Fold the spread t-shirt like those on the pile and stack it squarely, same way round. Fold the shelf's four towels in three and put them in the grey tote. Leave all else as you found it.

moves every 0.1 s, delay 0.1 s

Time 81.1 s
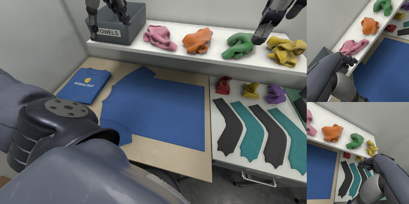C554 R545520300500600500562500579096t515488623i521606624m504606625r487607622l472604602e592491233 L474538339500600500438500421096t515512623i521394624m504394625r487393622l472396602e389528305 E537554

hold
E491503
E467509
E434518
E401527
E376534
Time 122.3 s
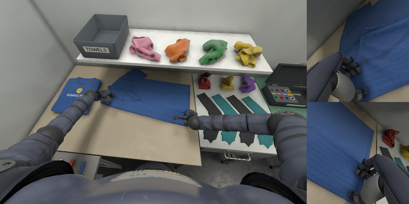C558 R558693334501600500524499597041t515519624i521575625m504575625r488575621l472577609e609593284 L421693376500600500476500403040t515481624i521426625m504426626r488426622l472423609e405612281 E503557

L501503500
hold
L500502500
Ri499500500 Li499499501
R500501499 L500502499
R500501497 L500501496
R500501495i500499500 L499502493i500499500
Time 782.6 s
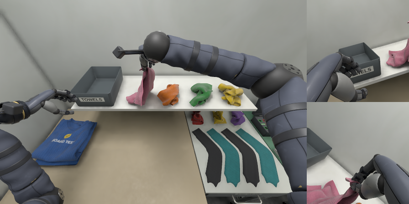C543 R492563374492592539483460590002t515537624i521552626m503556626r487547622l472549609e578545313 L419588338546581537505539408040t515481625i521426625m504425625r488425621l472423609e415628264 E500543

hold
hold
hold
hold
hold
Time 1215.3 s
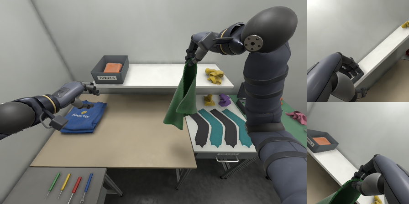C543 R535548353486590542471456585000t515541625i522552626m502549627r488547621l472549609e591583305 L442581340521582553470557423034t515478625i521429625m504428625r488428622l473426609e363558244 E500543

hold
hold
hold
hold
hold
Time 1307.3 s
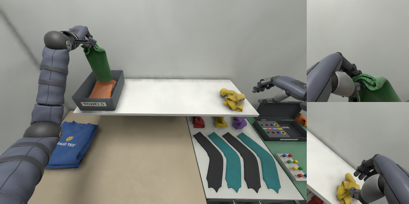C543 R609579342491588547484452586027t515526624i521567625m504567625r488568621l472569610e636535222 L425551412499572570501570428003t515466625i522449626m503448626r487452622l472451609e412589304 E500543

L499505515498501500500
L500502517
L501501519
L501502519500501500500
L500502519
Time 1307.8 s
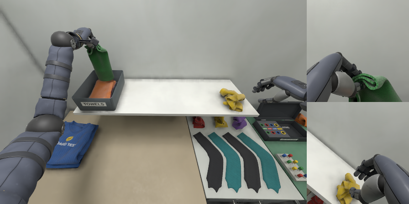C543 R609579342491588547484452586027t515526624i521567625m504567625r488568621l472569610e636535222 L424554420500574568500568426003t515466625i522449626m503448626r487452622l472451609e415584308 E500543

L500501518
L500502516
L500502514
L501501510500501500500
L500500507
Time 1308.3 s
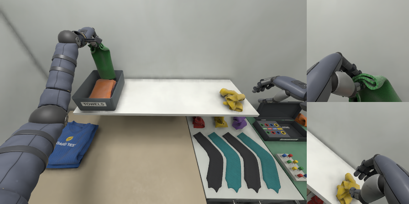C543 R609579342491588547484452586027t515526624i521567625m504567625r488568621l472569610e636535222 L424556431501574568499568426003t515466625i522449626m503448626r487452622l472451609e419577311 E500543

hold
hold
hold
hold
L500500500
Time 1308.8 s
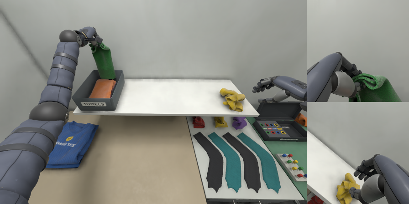C543 R609579342491588547484452586027t515526624i521567625m504567625r488568621l472569610e636535222 L425556433501574568499568426003t515466625i522449626m503448626r487452622l472451609e420575312 E500543

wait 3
L497502499499500500500
L494506498498501500500
L494511495497501500500
L496515491495500500500
L498516486493500500500
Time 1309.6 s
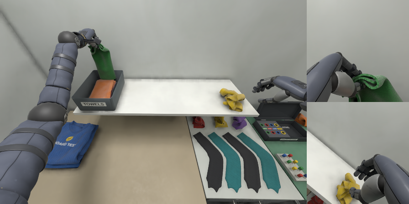C543 R609579342491588547484452586027t515526624i521567625m504567625r488568621l472569610e636535222 L423559432502575566498566425003t515466625i522449626m503448626r487452622l472451609e419576312 E500543

L500516481491500500500
L500516478491500500500
L500515478491500500500
L500514478490500500500
L500514478490500500500
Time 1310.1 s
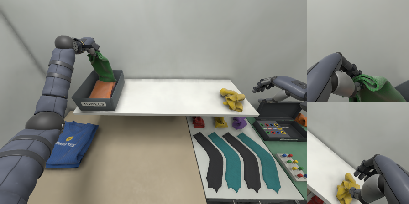C543 R609579342491588547484452586027t515526624i521567625m504567625r488568621l472569610e636535222 L422567423501583555498555417003t515466625i522449626m503448626r487452622l472451609e415583308 E500543

L500515478491501500500
L500516479491501500500
L500516480491500500500
L501518481492500500500
L500519482492500500500
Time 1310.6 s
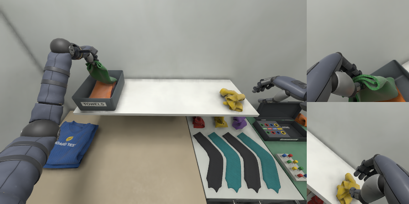C543 R609579342491588547484452586027t515526624i521567625m504567625r488568621l472569610e636535222 L422575410501591541498541409003t515466625i522449626m503448626r487452621l472451609e411588304 E500543

L500520482492500500500
L500521483491500500500
L500521484491500500500
L501521485491500500500
L501522485491500500500
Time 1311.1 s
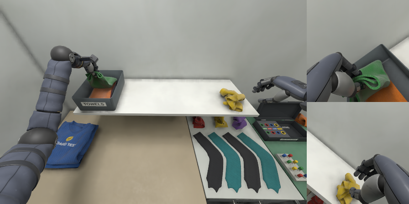C543 R609579342491588547484452586027t515526624i521567625m504567625r488568621l472569610e636535222 L422587400501596527498527404003t515467625i522449626m503448626r487452621l472451609e408593300 E500543

L501522485491500500500
L500522486491500501500
L500521487492500501500
L501518488494501500500
L501513491496501499500
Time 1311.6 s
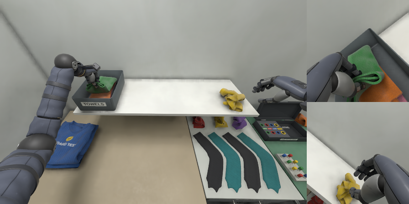C543 R609579342491588547484452586027t515526624i521567625m504567625r488568621l472569610e636535222 L422600391500600510498510400003t515467625i522449626m503448626r487453621l472451609e407597297 E500543

L500509495497500500500
L500504498
L500501499499500500500
hold
hold
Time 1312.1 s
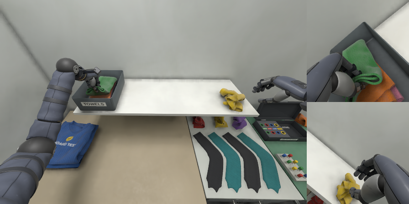C543 R609579342491588547484452586027t515526624i521567625m504567625r488568621l472569610e636535222 L423604388500600505497505400003t515467625i522449626m503448626r487453621l472451609e406599295 E500543

L501501498
L502502496501500500500
L501502495
L501501496501500500500
hold
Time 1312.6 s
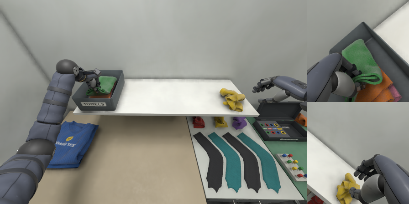C543 R609579342491588547484452586027t515526624i521567625m504567625r488568621l472569610e636535222 L423605387500600506497506400003t515467625i522449626m503448626r487453621l472451609e406600294 E500543

L500500499
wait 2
Lt504461482i497521490
Lt503472488i498512494m501504496r500494501l499494501
Lt501494497i499494500m501490500r499483502l498485501
Lt500510499i500481499m501483500r500480501l499478500
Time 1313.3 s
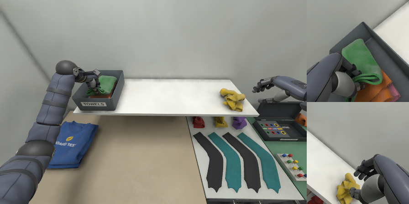C543 R609579342491588547484452586027t515526624i521567625m504567625r488568621l472569610e636535222 L423605386500600507497507400003t515466625i522448626m503447626r487450622l472448610e405600293 E500543

Lt500513499i499482500m501487499r500482499l501484500
Lt500515500i499482499m500487500r501490499l501491499
Lt500507500i500493500m500494500r501495499l501495499
L500500500501500500500t500501500
Li500502500r500499500
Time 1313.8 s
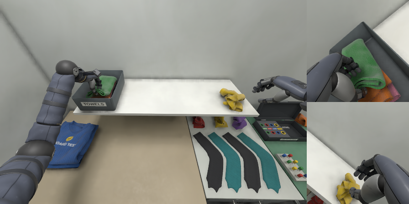C543 R609579342491588547484452586027t515526624i521567625m504567625r488568621l472569610e636535222 L423605386500600507497507400037t515479624i521427625m504428625r488429622l472428609e405600293 E500543

hold
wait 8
L500497500
L500493500
L500488499
L500484499499500500500
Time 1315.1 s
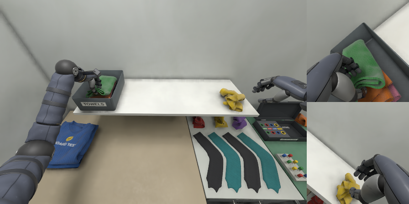C543 R609579342491588547484452586027t515526624i521567625m504567625r488568621l472569610e636535222 L423603386500600507497507400035t515478624i521429625m504428625r487428622l472426609e405600294 E500543

L500481500
L500480500
L500478500
L500478500
L501479500501500500500
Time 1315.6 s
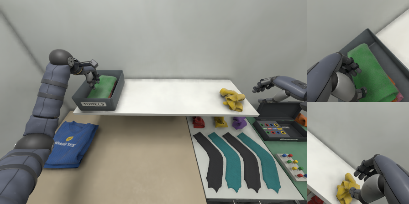C543 R609579342491588547484452586027t515526624i521567625m504567625r488568621l472569610e636535222 L423593386500600507497507400034t515478624i521429625m504428625r487428622l472426609e406595297 E500543

L501478501503500500500
L501478502503500500500
L500479504503500500500
L500482505503500500500
L501484504503500500500
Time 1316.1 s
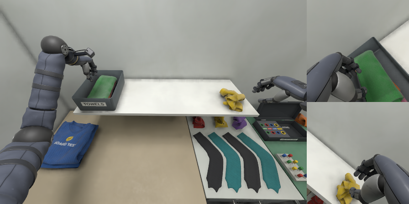C543 R609579342491588547484452586027t515526624i521567625m504567625r488568621l472569610e636535222 L424583387500599510497510401034t515478624i521429625m504428625r487428622l472426609e406589301 E500543

L501487503502500500500
L501492502
L500496501501500500500
hold
hold
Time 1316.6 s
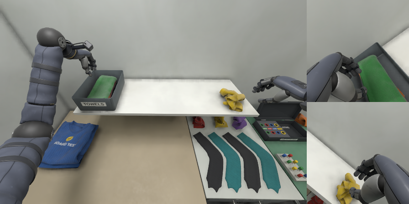C543 R609579342491588547484452586027t515526624i521567625m504567625r488568621l472569610e636535222 L424576389500599514497514401034t515478624i521429625m504428625r487428622l472426609e407586303 E500543

hold
R499500502499499498500t500502500i500501500r500499500 L501499497501501500500
R499500505498497497500t501508499i500498500m500498500 L502497495502501500500
R498500510496495495500t500502500i500500501m500499500 L503495491503502499500
R498500513494493492500t501508498i500496499m500497499 L505493488505504499500
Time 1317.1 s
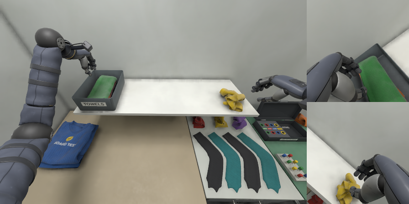C543 R609579343492589545480454587022t515530624i521567625m504566625r488567621l472569610e637536223 L425575388500599516496516401034t515478624i521429625m504428625r487428622l472426609e406587302 E500543

R497501515493491490500t500497500i500499500m500501500 L506493485506505499500
R496500516493491489500m500501500 L507493482507505499500
R497501516492491489500i500501501 L507494481507505499500
R499502515492491489500 L508495481507505500500e491511487
R499503515492490489500 L508497481506505499500
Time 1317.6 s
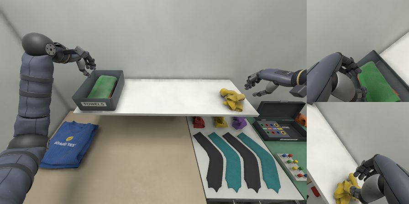C543 R608579350502594533461470587023t515529624i521566625m504567625r488567621l472569610e640556239 L428571380504596527489528405034t515478624i521429625m504428625r487428622l472426609e403593297 E500543

R498503515492490489500 L508499480506506499500
R497504514491490488500 L507500480505506499500
R497504513491490488500 L507501480504506498500
R497504513492491488500 L508502479504506498500
R498504512492491489500 L509504479504507498500
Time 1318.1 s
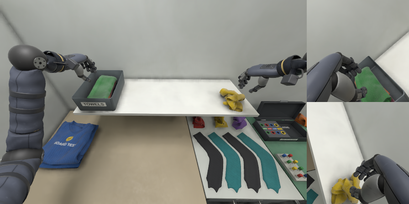C543 R608581358517597520441494581024t515528624i521566626m504567625r488567621l472569610e633573263 L432571369509593537480538410034t515478624i521429625m504428625r487428622l472426609e399599289 E500543

R499505511492490489500 L510505478504507498500
R499506511492490489500l500499500 L510505478504506498500
R499507511492490489500 L509506478504506499500
R500508511492490488500 L509508478504507499500
R500511510493490488500 L510509477504507498500
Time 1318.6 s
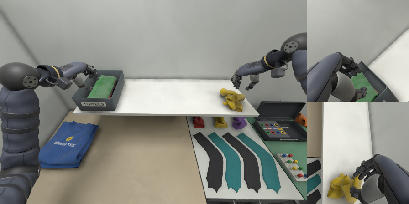C543 R608584364534594509429519568024t515528624i521566626m504567625r488567621l472569610e625572279 L438573358516589543470546416034t515478624i521429625m504428625r487428622l472426609e397607280 E500543

R500513509493491489500 L510510477504506498500
R501515508492491489500 L511512476504506498500
R502515508492490489500 L511512476504506498500
R502515507493491490500 L510512478503506499500e506517477
R502514506494492491500 L509512481503505499500
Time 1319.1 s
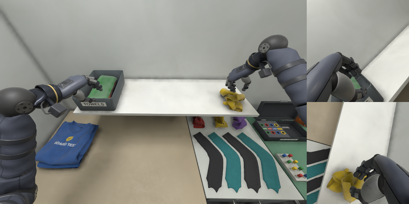C543 R609591368552586503424543549024t515528624i521566626m504567625r488567621l472569610e618570288 L443579345524584548463554424034t515478624i521429625m504428625r487428622l472426609e398617267 E500543

R502510504495494494500 L507510486502504499500
R501506503497497496500 L505507490501503500500
R500503501499499498500
hold
hold
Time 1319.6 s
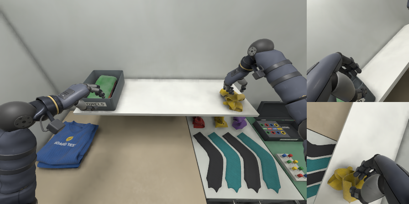C543 R610596370560580502426555538024t515528624i521566626m504567625r488567621l472569610e615570292 L447583339528582549458557429034t515478624i521429625m504428625r487428622l472426609e400622259 E500543

L500500500
R501501500
R504505500
R508510500
R511513501
R512513501
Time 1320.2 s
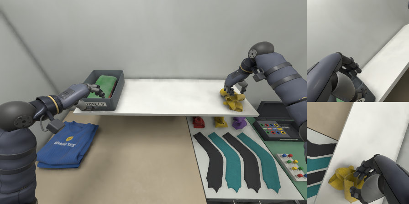C543 R612598371560580502426555538024t515528624i521566626m504567625r488567621l472569610e616571291 L447583339528583549458556429034t515478624i521429625m504428625r487428622l472426609e400622259 E500543

R511513500
R510512500
R508509500
R506507500
R504505500
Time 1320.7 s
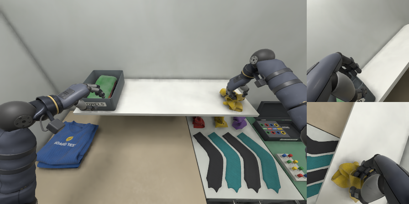C543 R618605371560580502426555538024t515528624i521566626m504567625r488567621l472569610e617573289 L447583339528583549458556429034t515478624i521429625m504428625r487428622l472426609e400622259 E500543

R502503500
hold
R500500500
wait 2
R500500500t500503501i500494500m500496501r500495500l500494500
R500501500
R501502500t500504500i500494500m500495500r500495500l500494500
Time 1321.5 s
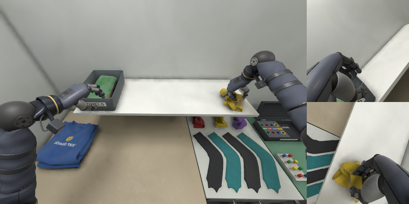C543 R619606371560580502426555539023t515528624i521565626m504566625r488566621l472568610e617574289 L447583339528583549458556429034t515478624i521429625m504428625r487428622l472426609e400622259 E500543

Rt500505500i500494500m500494500r500495500l500494500
R501501500t500505500i500494500m500494500r500495500l500494500
Ri500494500m500494500r500495500l500494500
R500501500t500505500i500493500m500494500r500495500l500494500
Rt499505499i500493499m500494499r500495500l500494500
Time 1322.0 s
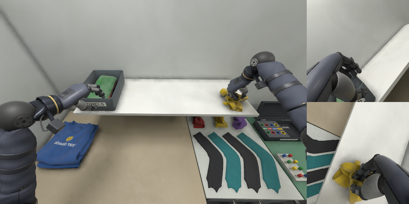C543 R619607371560580502426555539008t516534625i521556626m504558626r488558622l472558610e617574289 L447583339528583549458556429034t515478624i521429625m504428625r487428622l472426609e400622259 E500543

Rt499506500i500493499m500494500r500495500l501494499
Rt500506499i500494498m500494499r500495500l501495499
Rt500502499m500494499r500495500
Rt500511497i499493498m500496498r500495500
Rt502526491i498488495m501493496
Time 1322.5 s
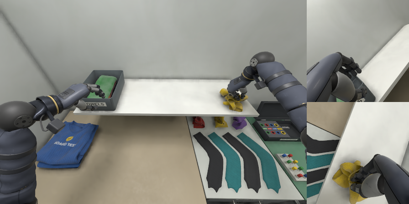C543 R619607371560580502426555539001t515535626i522550625m504552627r487551622l473550609e617574289 L447583339528583549458556429034t515478624i521429625m504428625r487428622l472426609e400622259 E500543

Rt504538483i497482491m501491494
Rt504540480i497479489m501489493
hold
Rt504538480
Rm501488494
hold
R500498500
R500495500501501502500
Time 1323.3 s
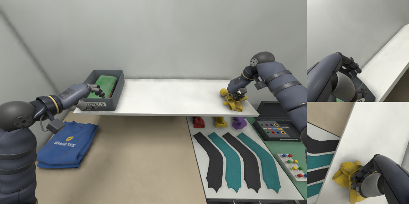C543 R619607371560580502426555539000t516538625i521550626m504551626r488547622l473549609e617574289 L447583339528583549458556429034t515478624i521429625m504428625r487428622l472426609e400622259 E500543

R499490499503503504500
R499485499504504506500
R498482498505505507500
R498479498505506508500
R496479498505507509500
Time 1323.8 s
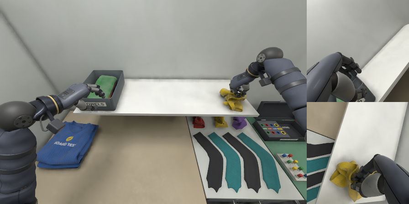C543 R618601371553585504424546546000t516538625i521550626m505551626r488547622l473549609e619573287 L447583339528583549458556429034t515478624i521429625m504428625r487428622l472426609e400622259 E500543

R495478499506507510500
R494479498506507509500
R494479498506507509500
R493479498506506509500
R493480498506506509500
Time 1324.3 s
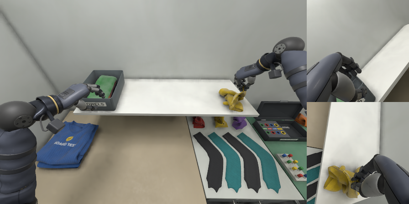C543 R615590370539592507424527560000t516538625i521551626m505550626r488547622l473549609e621572284 L447583339528583549458556429034t515478624i521429625m504428625r487428622l472426609e400622259 E500543

R492480497505507509500
R489480497505507510500
R488481497506506509500
R487481497506506509500
R485481496506507509500i497478489e506499492
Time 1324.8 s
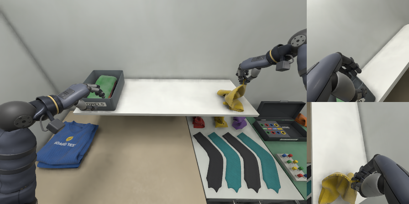C543 R609579369524596514429507570000t516539625i521551626m505550625r488547622l473549609e624572281 L447583339528583549458556429034t515478624i521429625m504428625r487428622l472426609e400622259 E500543

R484481496506507510500
R483482496505506510500t504536481
R482482496505506509500
R481483496506507509500
R480483495506507509500
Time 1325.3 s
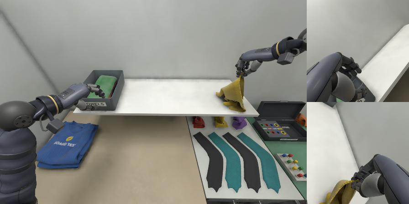C543 R600569368509597522439488578000t516539625i522551626m505550625r488547622l473549609e626572278 L447583339528583549458556429034t515478624i521429625m504428625r487428622l472426609e400622259 E500543

R479483495506506509500
R478483494507506509500
R475484494507505509500
R472484493507505509500
R469483493508505509500
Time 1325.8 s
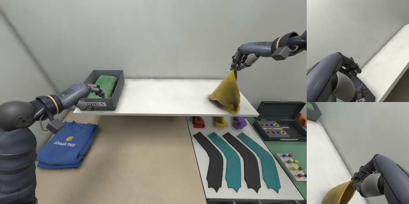C543 R587560365497594534452469582000t516539625i522551626m505550625r488547622l473549609e627574276 L447583339528583549458556429034t515478624i521429625m504428625r487428622l472426609e400622259 E500543

R467484492508504509500
R465485491507504509500
R464487491507505509500
R464489491507505508500
R465492490507504507500
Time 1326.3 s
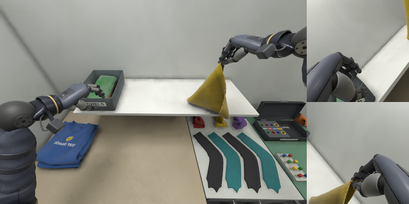C543 R569551362486587548466450580000t516541624i522551626m505550626r488547622l473549609e625577278 L447583339528583549458556429034t515478624i521429625m504428625r487428622l472426609e400622259 E500543

R466495489504503505500
R466497489499501502500
R466497489496500499500
R465497488495500498500
R467498487495500498500
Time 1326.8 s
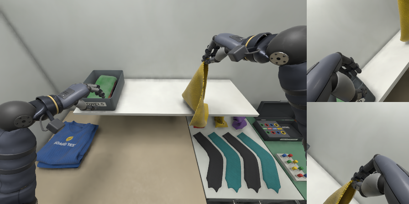C543 R550549356482584552473445579000t516541624i522551626m505550626r488547622l473549609e617578287 L447583339528583549458556429034t515478624i521429625m504428625r487428622l472426609e400622259 E500543

R471498487496500499500
R477498489497500499500
R485499492498500499500
R492500496
R497500499499500500500
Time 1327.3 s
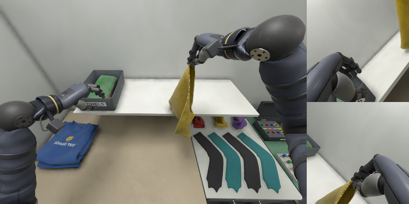C543 R536548350485587546472451583000t516541624i522551626m505550626r488547622l473549609e608573297 L447583339528583549458556429034t515478624i521429625m504428625r487428622l472426609e400622259 E500543

hold
hold
hold
hold
hold
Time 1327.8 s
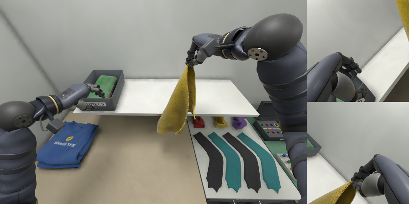C543 R535548350485588545472452583000t516541624i522551626m505550626r488547622l473549609e607573298 L447583339528583549458556429034t515478624i521429625m504428625r487428622l472426609e400622259 E500543

hold
hold
hold
hold
hold
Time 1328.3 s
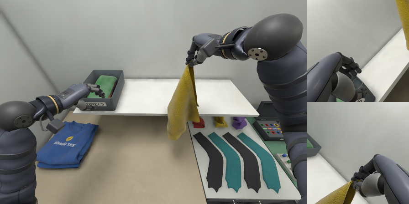C543 R535548350485588545472452583000t516541624i522551626m505550626r488547622l473549609e607573298 L447583339528583549458556429034t515478624i521429625m504428625r487428622l472426609e400622259 E500543

hold
hold
hold
hold
hold
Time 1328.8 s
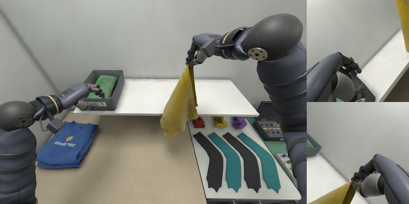C543 R535548350485588545472452583000t516541624i522551626m505550626r488547622l473549609e608573298 L447583339528583549458556429034t515478624i521429625m504428625r487428622l472426609e400622259 E500543

hold
hold
hold
hold
hold
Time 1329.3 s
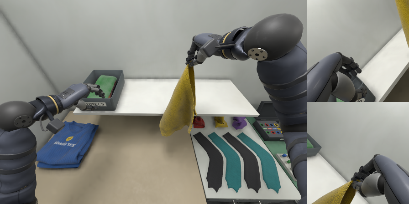C543 R535548350485588545472452583000t516541624i522551626m505550626r488547622l473549609e608573298 L447583339528583549458556429034t515478624i521429625m504428625r487428622l472426609e400622259 E500543

hold
hold
hold
hold
hold
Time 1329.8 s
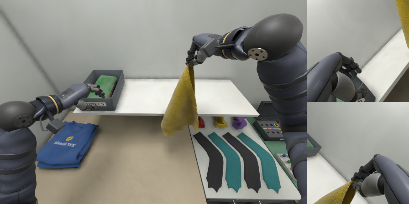C543 R535548350485588545472452583000t516541624i522551626m505550626r488547622l473549609e608573298 L447583339528583549458556429034t515478624i521429625m504428625r487428622l472426609e400622259 E500543

hold
hold
hold
hold
hold
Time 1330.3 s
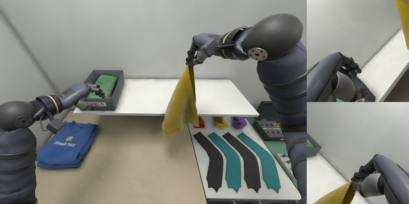C543 R535548350485588545472452583000t516541624i522551626m505550626r488547622l473549609e608573298 L447583339528583549458556429034t515478624i521429625m504428625r487428622l472426609e400622259 E500543

hold
hold
hold
hold
hold
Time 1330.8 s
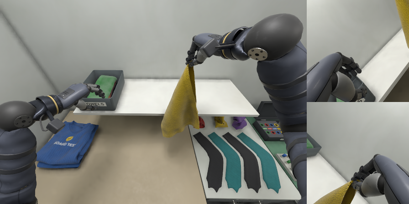C543 R535548350485588545472452583000t516541624i522551626m505550626r488547622l473549609e608573298 L447583339528583549458556429034t515478624i521429625m504428625r487428622l472426609e400622259 E500543

hold
hold
hold
hold
hold
